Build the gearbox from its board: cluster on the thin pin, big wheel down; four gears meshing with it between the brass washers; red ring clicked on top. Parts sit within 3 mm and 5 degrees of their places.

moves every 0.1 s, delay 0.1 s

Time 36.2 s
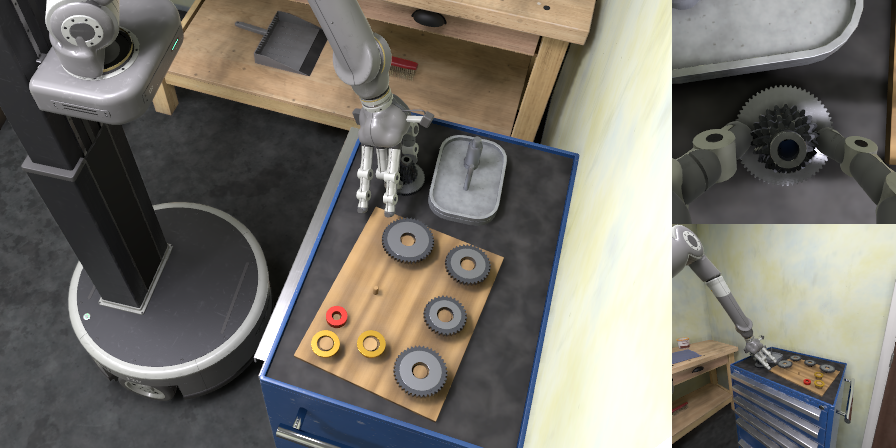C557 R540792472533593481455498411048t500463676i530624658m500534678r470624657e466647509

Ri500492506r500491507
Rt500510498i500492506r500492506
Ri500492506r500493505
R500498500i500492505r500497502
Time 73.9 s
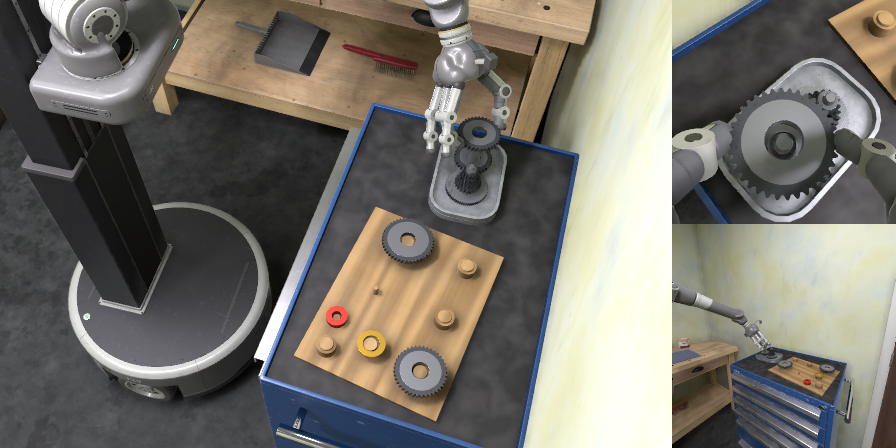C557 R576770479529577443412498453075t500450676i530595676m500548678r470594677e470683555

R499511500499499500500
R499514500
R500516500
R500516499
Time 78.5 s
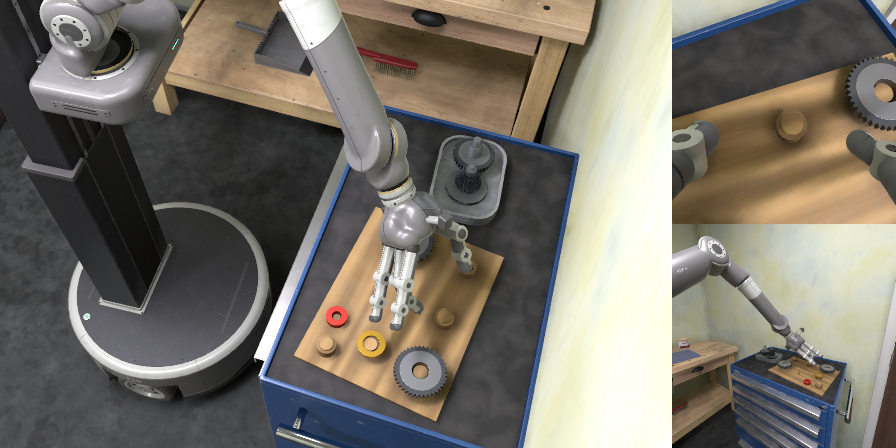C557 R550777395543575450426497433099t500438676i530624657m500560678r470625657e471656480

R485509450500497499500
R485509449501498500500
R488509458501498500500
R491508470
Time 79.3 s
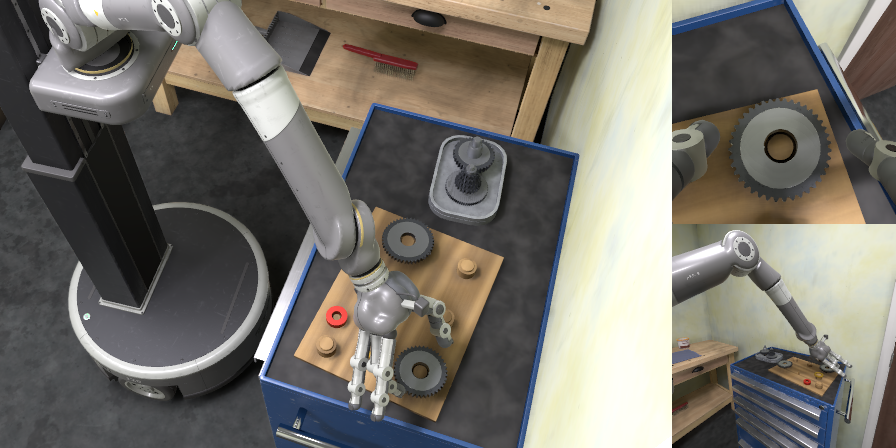C557 R540783363546575453430498428099t500438676i530624657m500560678r470625657e457663447

R500500500
R500502500
R500510501
R500517501500501501500
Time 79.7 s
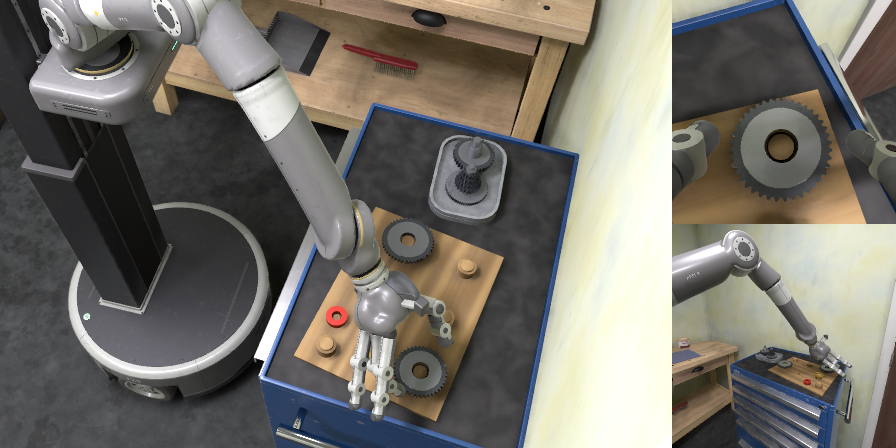C557 R540783363546575453430498428099t500438676i530624657m500560678r470625657e457663447

R500516501
R500512501
R499506500
hold
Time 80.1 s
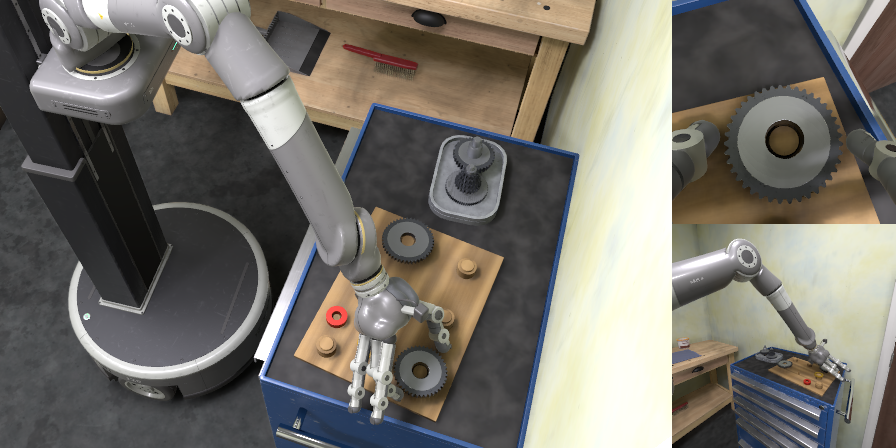C557 R540790364545576453430497429099t500438676i530624657m500560678r470625657e460667446

hold
Rt500501500m500499500
R500500500t500510500m500491500
R501500499t500512500m500488500
Rm500488500
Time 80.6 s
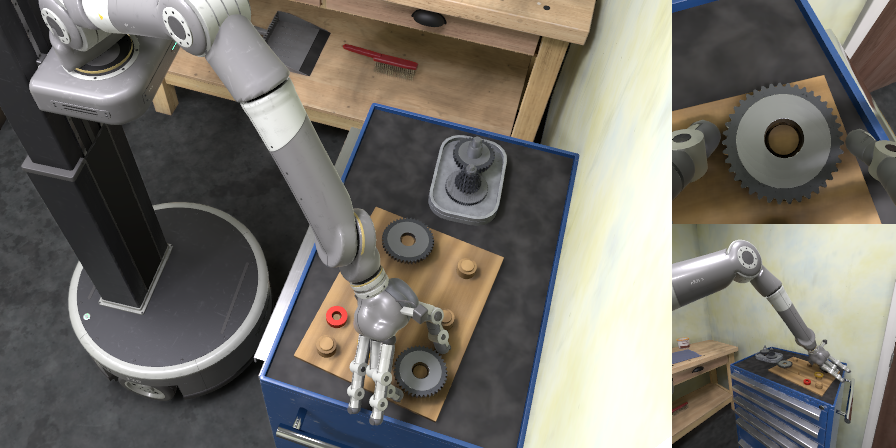C557 R540790364545575452430497429095t500440676i530624657m500558678r470625657e460667446

Rt500496500m500499500
Rt500504500i500498501m500485499r500496503
Rt500514499i500495504m500472496r500493506
Rt500523498i500493506m500463493r500493506
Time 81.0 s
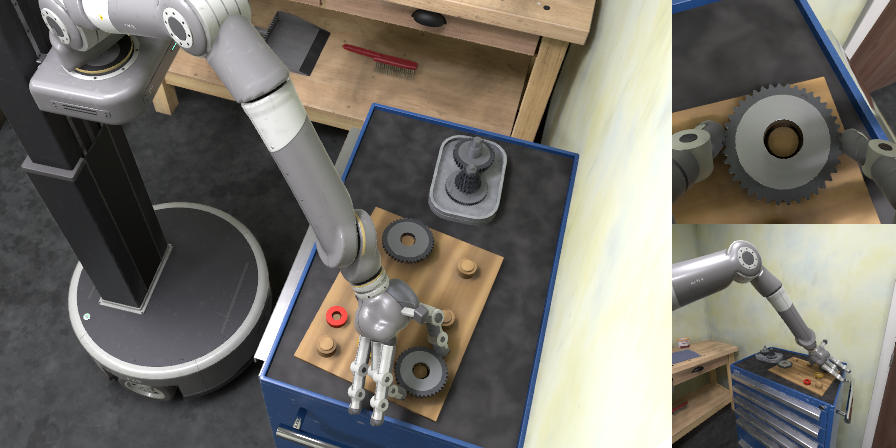C557 R540790363545575452430497429086t500443676i530624658m500552678r470624657e460667446

Rt500524497i500492506m500466493r500492506
Rt500528497i500492506m500463492r500492506
Ri500492506r500492506
Ri500492505r500492505
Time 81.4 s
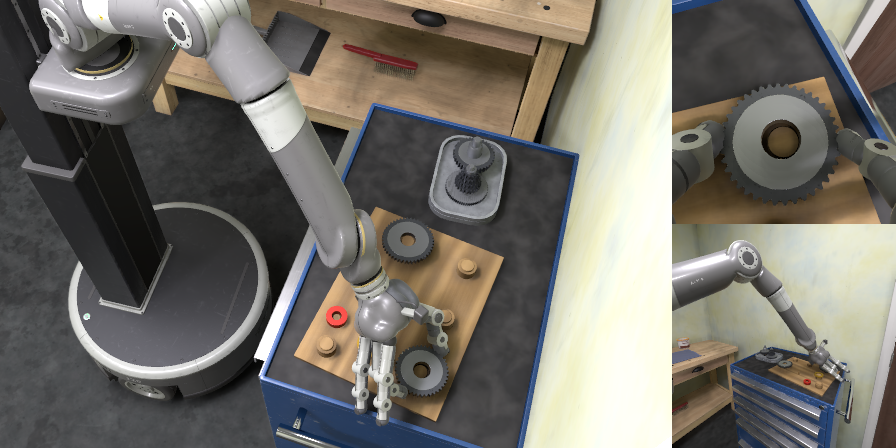C557 R540790364545575453430498429083t500444676i530614665m500550678r470615665e460667446

Ri500492505r500492505
R500497500i500492505r500492505
R500494500i500492505r500492505
R500489500i500492504r500492504
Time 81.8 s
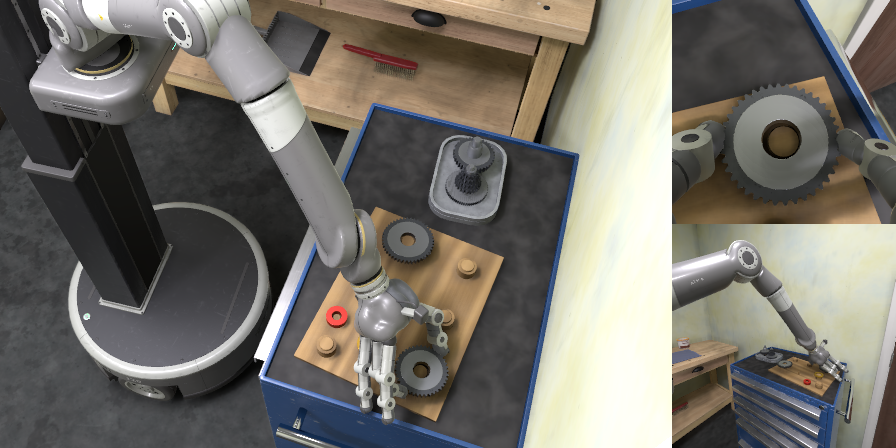C557 R540790364545576453430498429082t500444676i530605671m500550678r470605671e460667446

R501484503
R504483517
R509483533i500497501r500497501
R513485545
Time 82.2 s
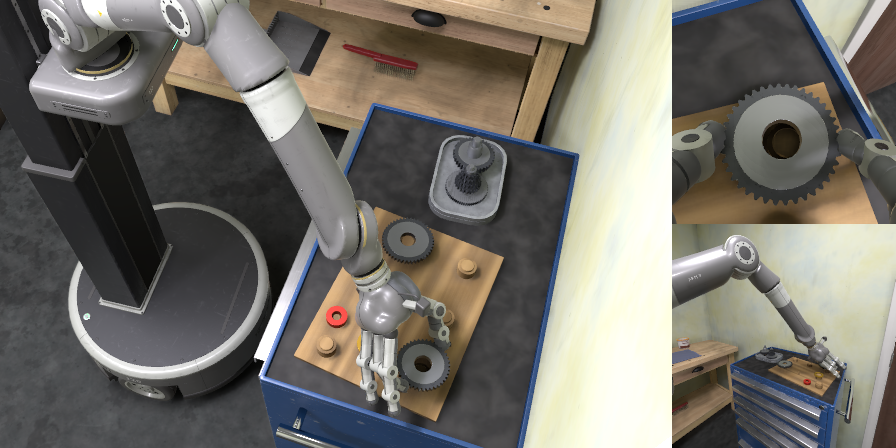C557 R541785366545576453430498429082t500444676i530597675m500550678r470597675e460663449

R514487551
R514489552
R514488551500501500500
R514490551
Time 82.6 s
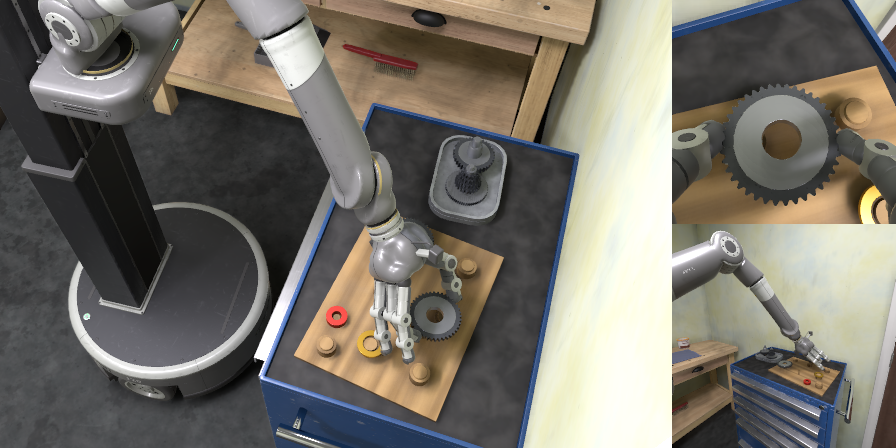C557 R548780388546575453430498429083t500444676i530595676m500550678r470595676e466656468

R515490551
R514491552
R514491551500501500500
R514491551
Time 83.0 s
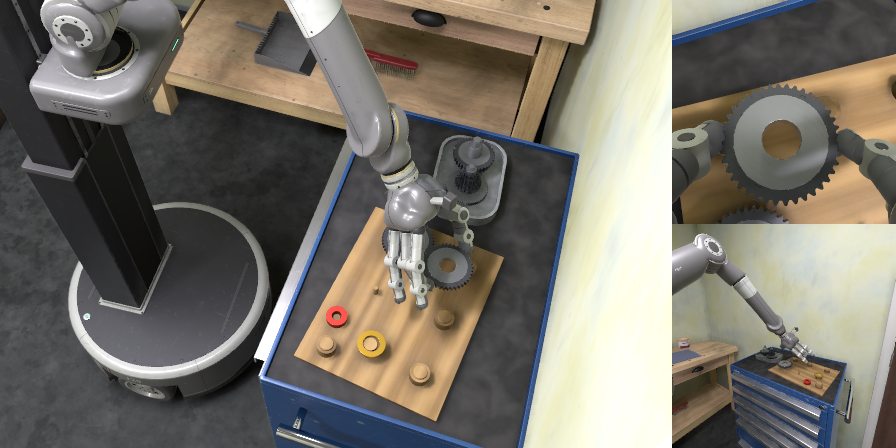C557 R554776410545576453429498429083t500444676i530595676m500550678r470595676e471654491

R514492552
R514492551499501500500e500510555
R514492551
R514492551
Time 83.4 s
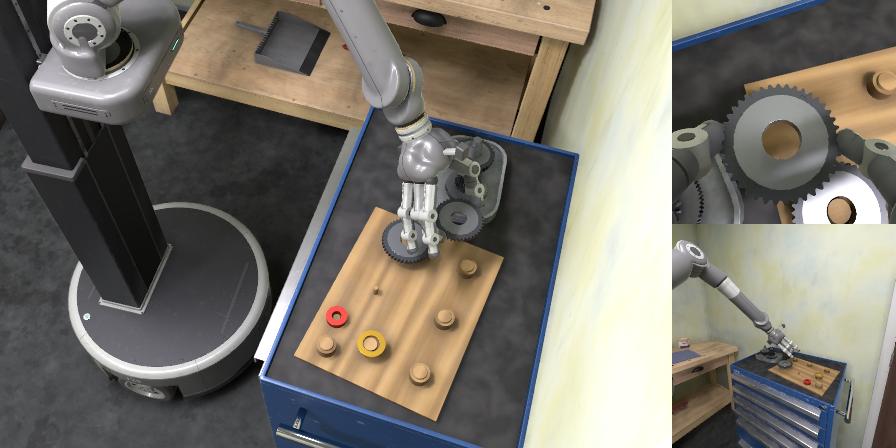C557 R561773433545575452428498430083t500444676i530595676m500550678r470595676e473656515

R515493551500501500500
R514494551
R514495551
R514496550
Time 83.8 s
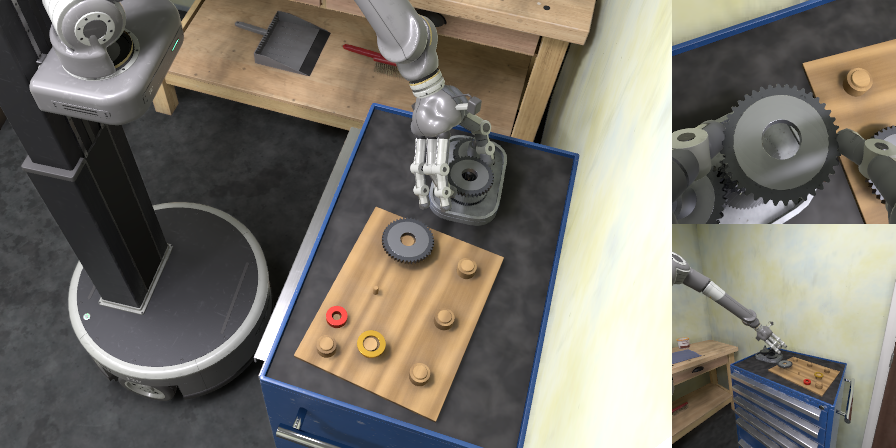C557 R568770456544575451427498431083t500444676i530595676m500550678r470595676e470663536

R513497548
R510500537
R506503523
R502502510500500500500
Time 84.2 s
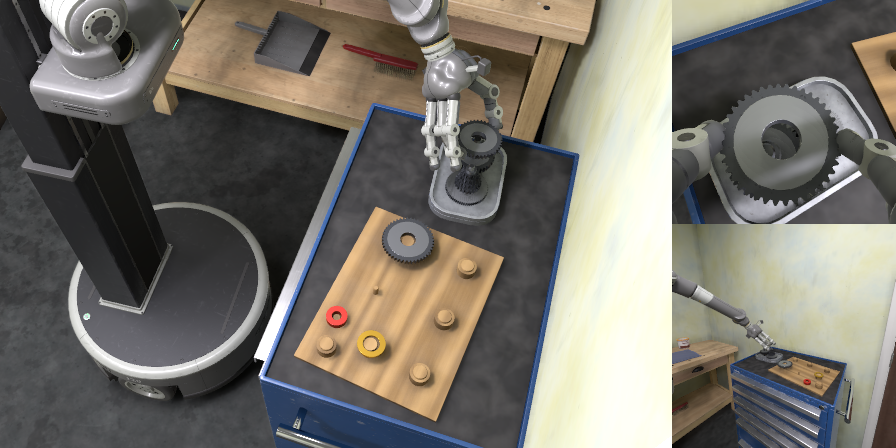C557 R575769476544575451427498431083t500444676i530595676m500550678r470595676e467671551

R500500502
hold
hold
R499503499
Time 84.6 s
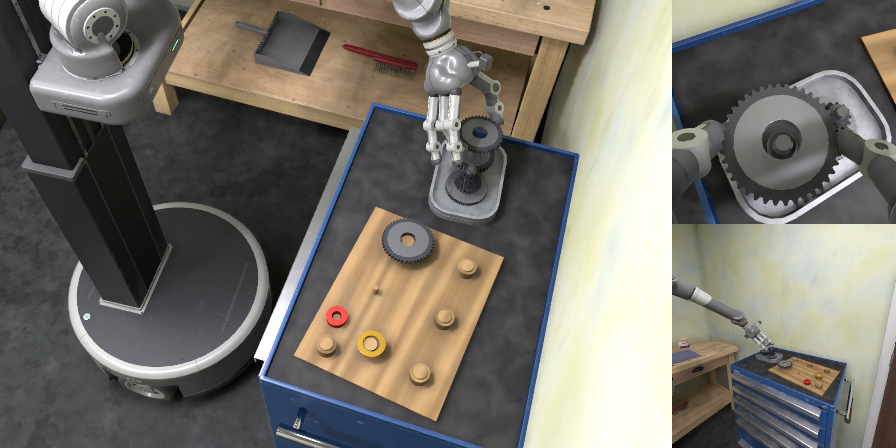C557 R575770479544575451427498431083t500444676i530595676m500550678r470595676e467673553

R498508498
R498512499
R499512500
R499512500
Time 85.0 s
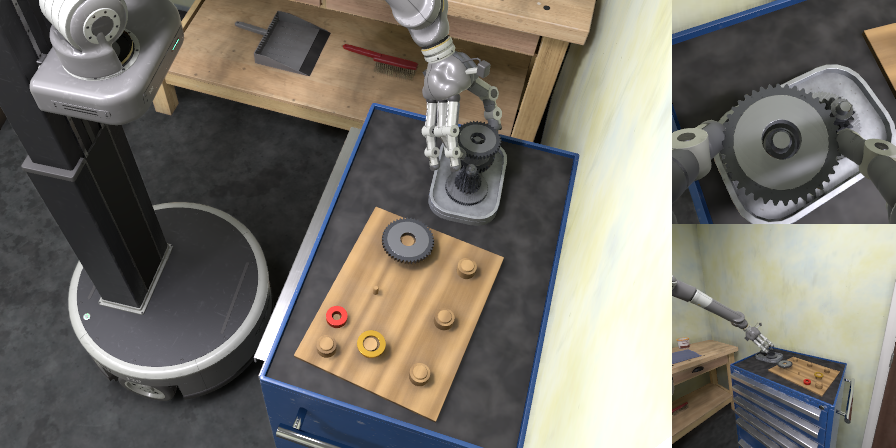C557 R575775478544576451427498431083t500444676i530595676m500550678r470595676e468675553

R499513500
R499514500
R500513500
R499507500
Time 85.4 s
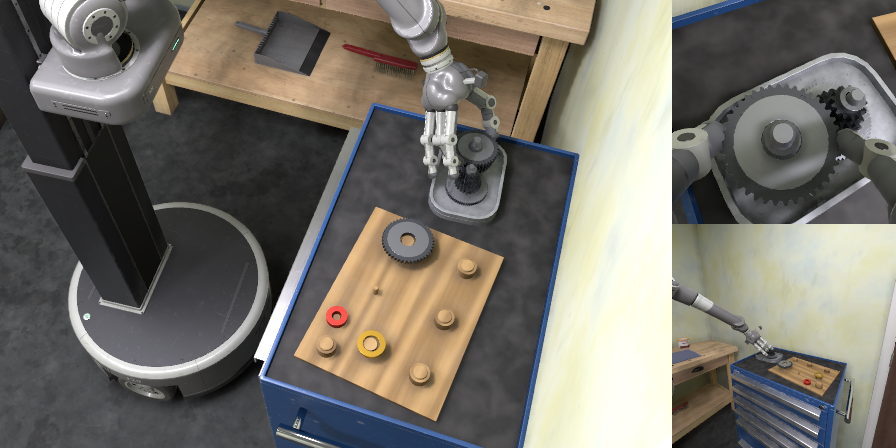C557 R575782478544575451427498431083t500444676i530595676m500550678r470595676e469679553

R499501500
hold
hold
R500500500t500514499m500480498
R500501500t500499500m500499500
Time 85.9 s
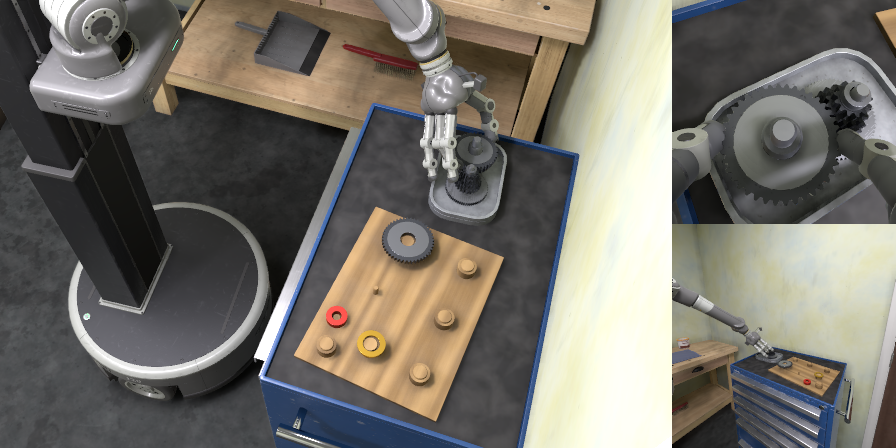C557 R575783478544575451427498431083t500444676i530595676m500550678r470595676e470680553

Rm500501500
hold
Rt500488500i500529481m500498500r500530481
Rt500492500i500527483m500492500r500527483
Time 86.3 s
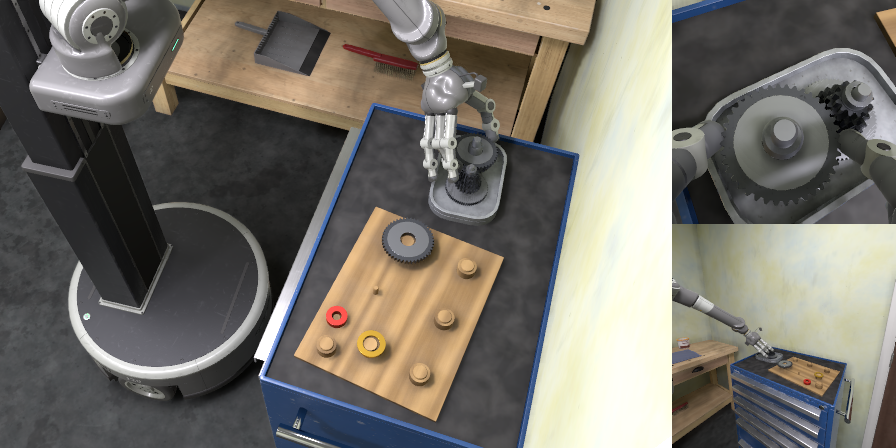C557 R575783478544575451427498431087t500442676i530595676m500552678r470595676e470680553

R499499500t500498500i500513492m500491499r500513492
R500492500t500505500i500487508m500498500r500489507
R500483500m500504500r500484511
R497471497t500503500i500484510m500506500r500484510
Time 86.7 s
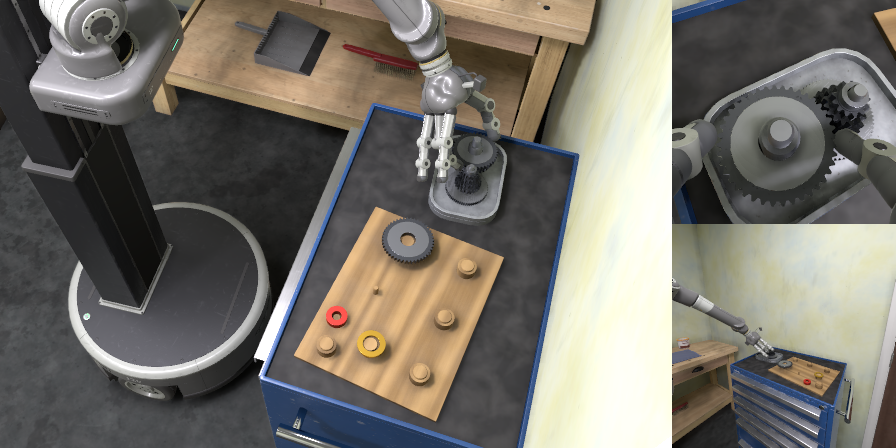C557 R575782478544575451427498431090t500436677i530614665m500549678r470615665e470679553

R491464489500499500500t500499500i500499501m500510500r500497501e490467490
R483468476500498500500t500495500i500511493m500512500r500511493
R475479464t500496499i500516490r500516489
R472493459501498501500i500515490r500515489
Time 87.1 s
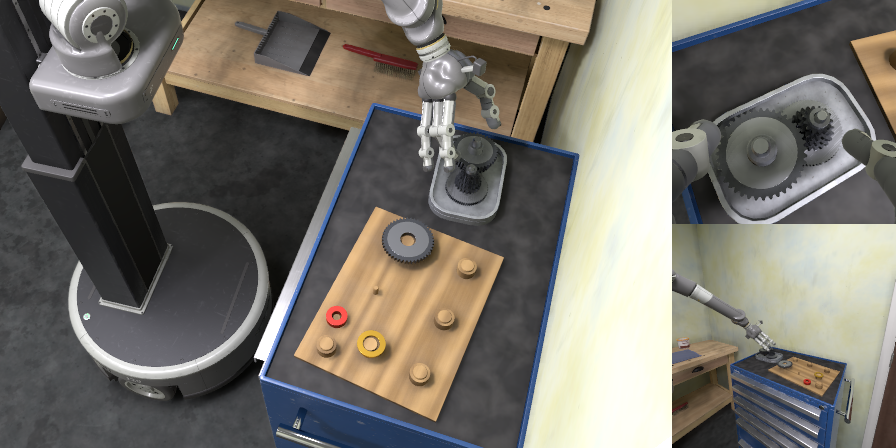C557 R571768473545575452428498430098t500437677i530605671m500559678r470606671e466666548

R471502458501497501500i500511491r500511492
R470510457501496501500i500507494r500508494
R470514458501496501500t500499500i500505496
R472516460501496501500
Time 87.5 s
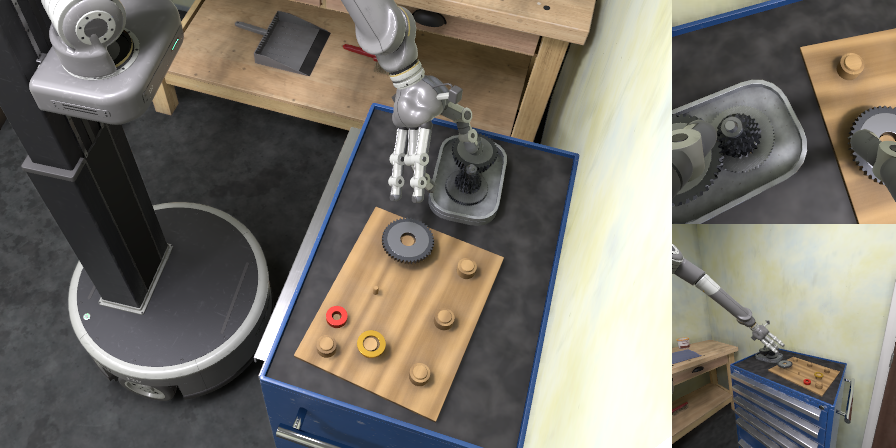C557 R558769455546576455432498427105t500435676i530621659m500564678r470623658e465652531

R473518462501496501500i500501499
R474519463501497500500
R475520465501498500500e501497451
R480518473i500504497r500500499
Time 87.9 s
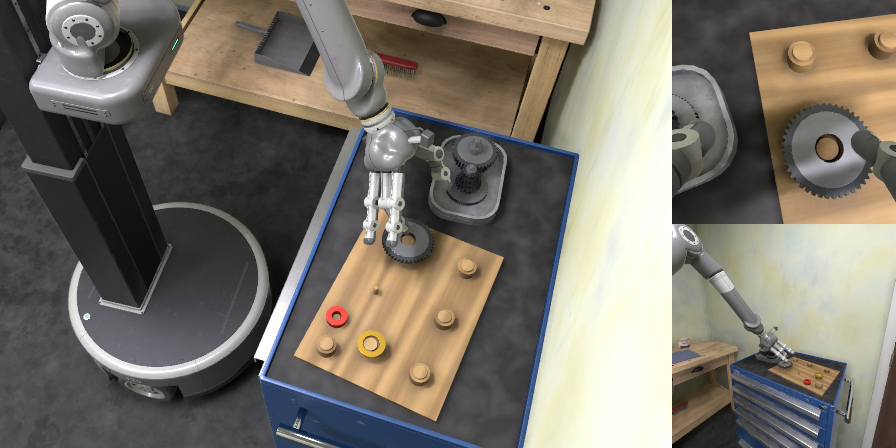C557 R545777438548577458436498423106t500434676i530622659m500564678r470624657e465645505

R487514484501499501500i500503497
R494507492i500503497r500501499
R498502497500500500500
hold
